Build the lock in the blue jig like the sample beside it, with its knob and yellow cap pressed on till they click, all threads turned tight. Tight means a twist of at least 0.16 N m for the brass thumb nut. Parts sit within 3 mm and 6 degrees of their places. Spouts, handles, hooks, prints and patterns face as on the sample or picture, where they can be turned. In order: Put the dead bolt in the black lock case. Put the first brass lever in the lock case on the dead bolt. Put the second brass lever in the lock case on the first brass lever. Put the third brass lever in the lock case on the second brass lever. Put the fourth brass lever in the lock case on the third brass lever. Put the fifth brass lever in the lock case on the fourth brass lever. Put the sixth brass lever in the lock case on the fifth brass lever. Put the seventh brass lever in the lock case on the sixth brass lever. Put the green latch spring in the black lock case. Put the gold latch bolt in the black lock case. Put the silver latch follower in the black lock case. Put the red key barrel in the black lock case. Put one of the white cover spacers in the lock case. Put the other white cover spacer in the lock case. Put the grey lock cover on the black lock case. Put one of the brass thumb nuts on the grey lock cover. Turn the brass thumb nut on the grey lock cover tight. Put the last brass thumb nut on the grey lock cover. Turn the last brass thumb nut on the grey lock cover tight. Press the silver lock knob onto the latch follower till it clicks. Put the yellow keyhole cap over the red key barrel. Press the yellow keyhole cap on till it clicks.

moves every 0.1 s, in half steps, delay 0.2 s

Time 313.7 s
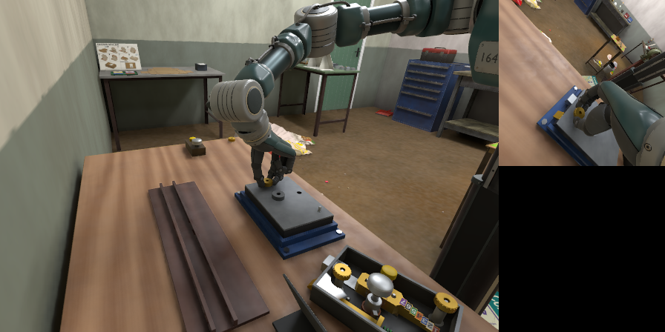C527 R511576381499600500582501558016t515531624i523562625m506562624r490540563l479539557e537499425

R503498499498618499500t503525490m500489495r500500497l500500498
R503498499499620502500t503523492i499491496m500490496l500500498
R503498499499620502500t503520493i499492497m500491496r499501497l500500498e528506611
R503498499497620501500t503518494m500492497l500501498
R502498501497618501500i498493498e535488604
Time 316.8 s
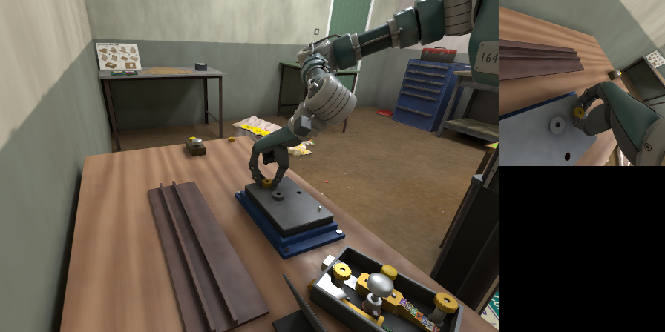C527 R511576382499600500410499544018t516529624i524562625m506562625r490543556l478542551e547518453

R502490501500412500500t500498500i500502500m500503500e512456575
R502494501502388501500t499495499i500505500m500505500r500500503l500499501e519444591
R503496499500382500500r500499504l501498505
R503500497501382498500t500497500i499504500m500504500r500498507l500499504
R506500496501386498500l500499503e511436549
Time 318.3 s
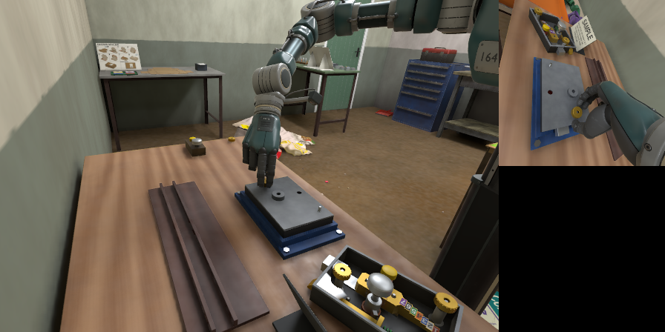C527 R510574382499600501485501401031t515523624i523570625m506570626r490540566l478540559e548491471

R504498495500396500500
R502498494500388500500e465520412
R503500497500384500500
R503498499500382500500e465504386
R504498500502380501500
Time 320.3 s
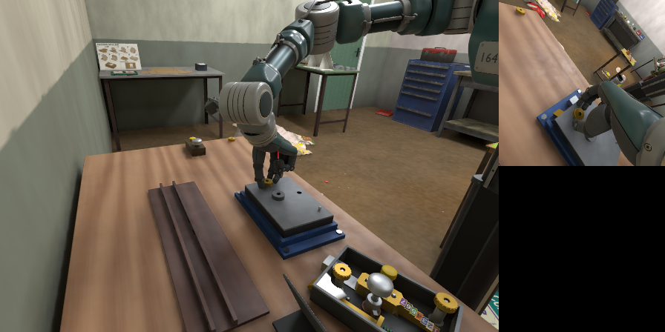C527 R511576382500600500562500578025t515526624i523567625m506566626r490540566l479539560e536497423

R503500499500506500500i500496500
R503500499500542500500t500505499i500499500m500499499e502508501
R503500499499580502500t501513497i500497499m500496498r500501498l500501498
R503500499499602502500t501514496m500495497r500500497l501500497
R502500501500606500500t502515496i499495498m500493497e505520547
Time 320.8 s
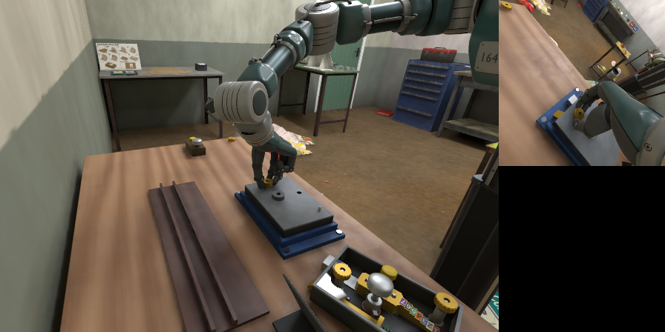C527 R511576382500600500575500566020t515527624i523563625m506562625r490540566l479539560e536497423

R504498501500608500500t502516495i499493497m500492496r500500497l501500497
R502498501500608500500t503519494i499492497m499491496r500500497e508510574
R502498501500608500500t503521493i499491497m499489496l500500498
R502498501498608499500t504524492i498490497m499488495r500500497l500500498e516504592
R504498501497608501500t504525491l500500498
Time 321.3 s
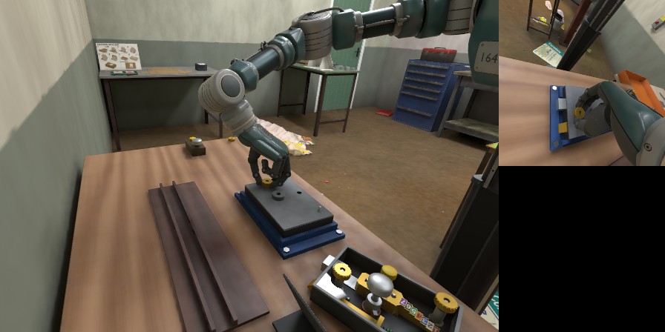C527 R511576381499600500598501481016t514530624i524562624m506561624r491540561l479539555e538501436

R504498501499602502500t504526490i498488496m500486494r500501497l500501498
R504498500500568500500i498487496l500501498
hold
R504498500t504525491r499501499l500501499
Rt504523492m499487494l500501499
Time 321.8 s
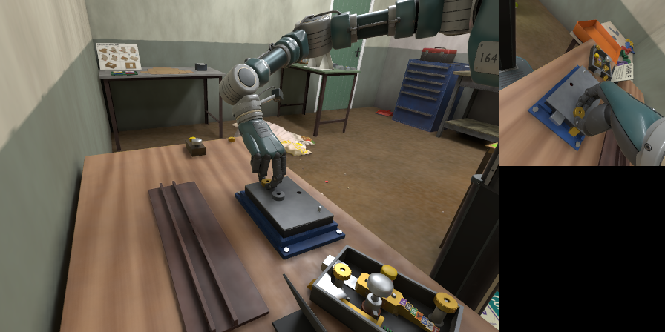C527 R511576381499600500558501419016t514531624i523562625m507561625r491540558l479540552e543502458

R504498500499500502500t504522492i499489496r499501499
Rt503520493i499490496m499489495r500501499l500501499
Rt503518494i499491497m499490496
R504498501500522500500t503517495r500502499e503494514
R504498501500560500500
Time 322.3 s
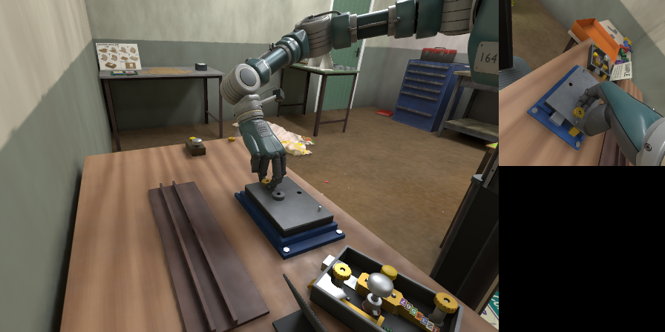C527 R511576381499600500558501418016t515531624i524562625m506561625r490542556l478542551e543502459

R504498501500586500500t503518494e524476561
R504498501500588500500
R502500501500582500500e507448531
R502500501499572502500t503520493i498489496m500489495
R504498501499562502500e499448508
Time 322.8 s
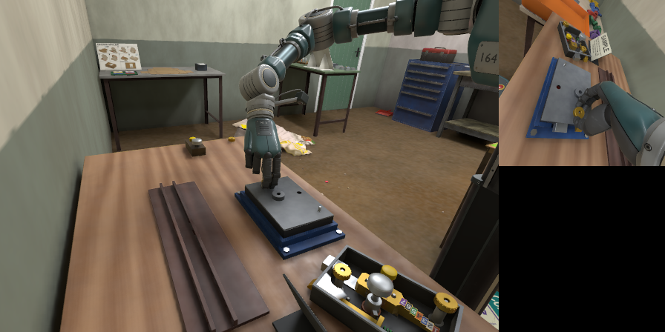C527 R511576382499600500507500400016t515531624i524563625m506561625r490543556l478542551e547497468

R504498500500554500500t502521493i498488496m500488495e503480508
R504500500500550500500e509510514
R507500498500556500500t502522492e522554526
R507500498502566501500e532590527
R504500500502578501500t502520493m499489495e533602515
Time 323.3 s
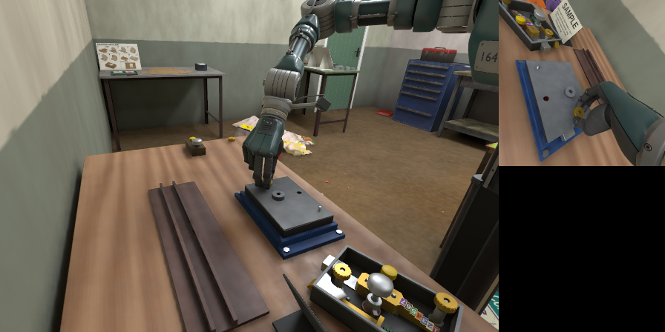C527 R510576382499600500461500408016t516531624i523563625m506561625r490543556l478542551e548489471

R504498500501590503500
R504498500499600502500t502519494i498489497
R503498499499578502500
R503498499501540503500
Rt501518494i499489496m500490495
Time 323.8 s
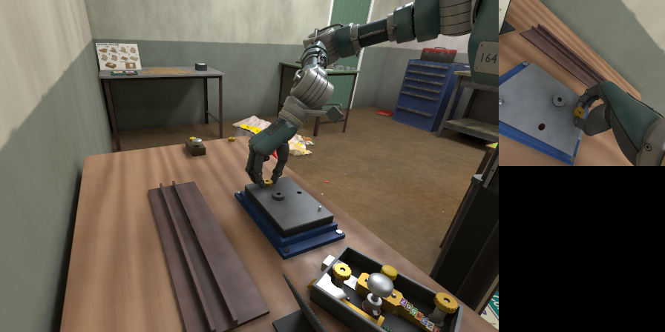C527 R511576382499600500408499461016t516531624i523563625m506561625r490543556l478542551e553509473

Rt500517494i499490496m500491496
hold
R503498499500512500500i498491497
R503498499500552500500t500519494i498490497e488520465
R503498499500592500500t500521492i498488496m499489495
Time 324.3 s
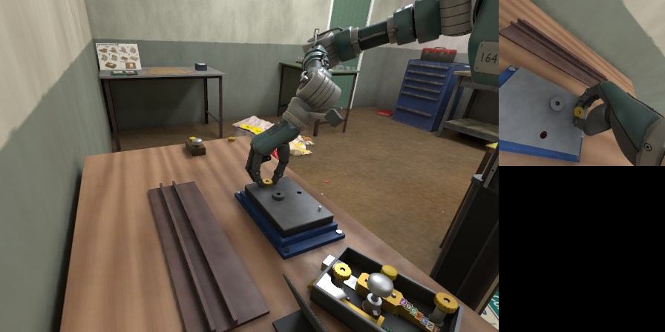C527 R511576382499600500404499471016t516531624i524563625m506560625r490543556l478542551e553513470

R503498499500612500500t500522492
R503498499500618500500e484548402
R502498501500618500500
R502498501502604501500t501521492
R504498501502564501500t502521493i499490497m500490496
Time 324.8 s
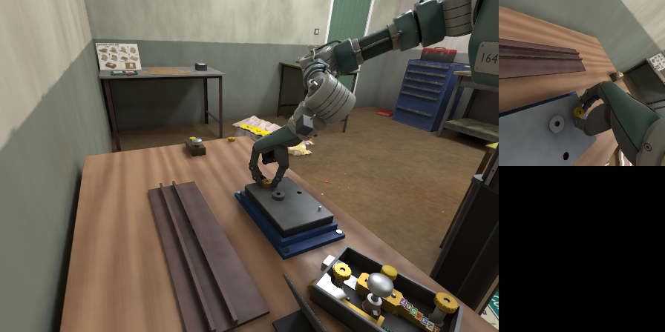C527 R511576382499600499409500541015t515531624i523562625m506560625r490543556l478542551e549522454

Rt502520493m500491496
hold
Rt501519494i498491497
Rt501516495i498492498m500493497
Rt500507498i499496499m500497499
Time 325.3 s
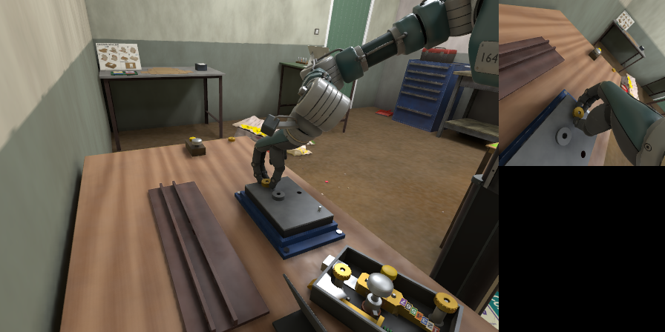C527 R511576382499600500439500579015t515530624i524562625m506560625r490543556l478542551e549528442

Rt500500499i501500500m500501500
R502496501t500499500i501501500
R503492499500496500500t500499500i500502500m500502500
R501490498500464500500t500499500i500503500m500503500e491476529
R501490498500422500500t500497500i500504500m500504500e494458566
